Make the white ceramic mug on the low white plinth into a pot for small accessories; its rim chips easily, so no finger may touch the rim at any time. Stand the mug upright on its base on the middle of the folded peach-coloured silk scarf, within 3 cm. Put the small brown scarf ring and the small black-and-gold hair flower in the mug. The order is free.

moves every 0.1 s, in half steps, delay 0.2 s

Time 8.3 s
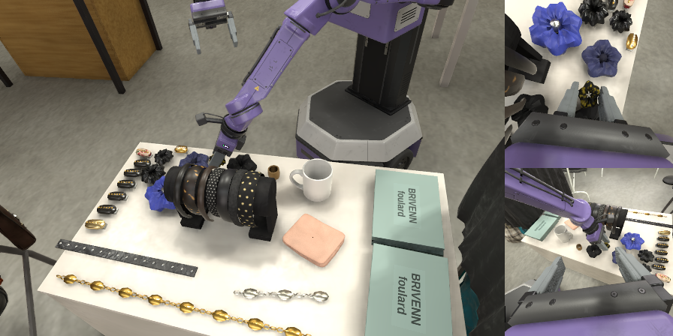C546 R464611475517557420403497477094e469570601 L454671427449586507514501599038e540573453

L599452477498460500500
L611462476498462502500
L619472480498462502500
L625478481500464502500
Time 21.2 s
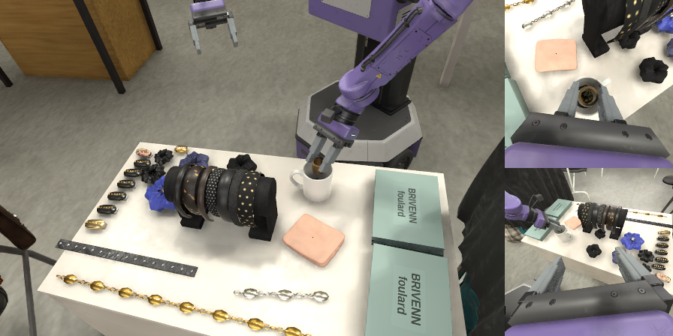C546 R464611475517557420403497477094e469570601 L523662403451580466442500581037e598550415

L500500500500500500517
hold
hold
hold
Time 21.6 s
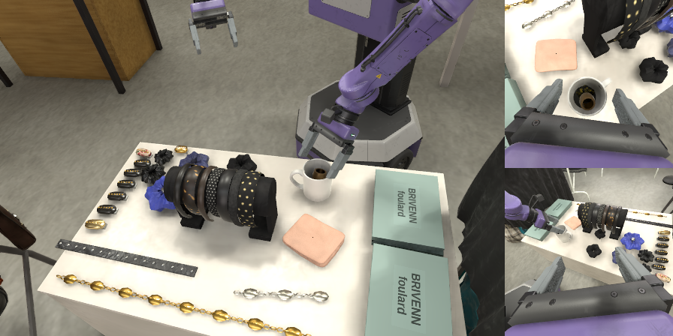C546 R464611475517557420403497477094e469570601 L523662403451580466442500581093e598550415

L502496502
L506492504
L513490507498500500500
L517490509496500504500
L523496514495502508500
L529504516491504515500
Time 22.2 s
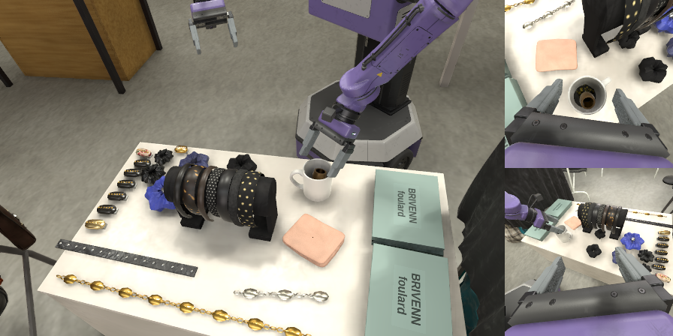C546 R464611475517557420403497477094e469570601 L524661404451580465442500581093e600550415

L536518522487508521500
L538530523484508527500
L540540525480510531500
L538544523480508533500
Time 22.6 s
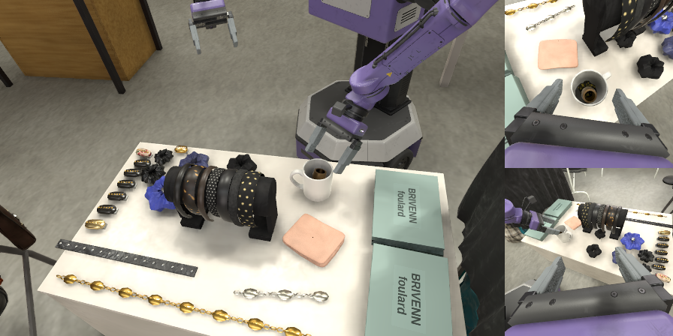C546 R464611475517557420403497477094e469570601 L529662406444573462444500583093e612559410

L534544522480508529500
L529542518484506525500
L523534512487506519500
L517528511491504513500
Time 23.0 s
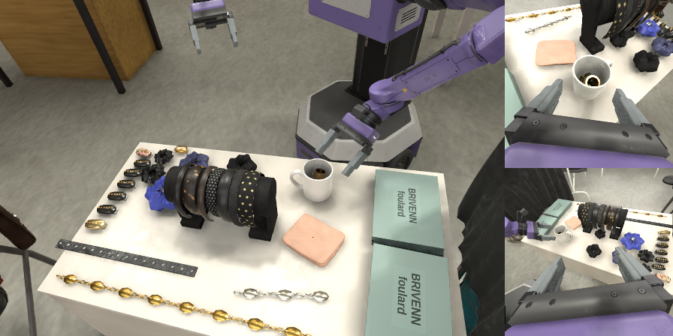C546 R464611475517557420403497477094e469570601 L535670410430558458448500586093e624578407

L511518507495504508500
L504512504
hold
hold
